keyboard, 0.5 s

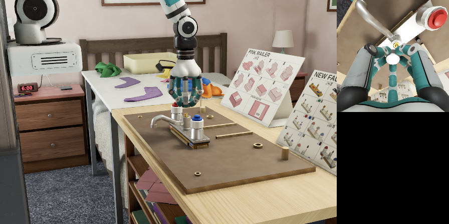R 54 310 1284, 0 100 -1, 97 0 23, 25, tips 0 -21 147, 20 -7 146, 12 17 147, -12 17 147, -20 -7 146. Base. Camera 457, -1 26 97, 100 2 0

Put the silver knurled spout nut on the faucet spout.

> a1 f15 w9 q3 x14
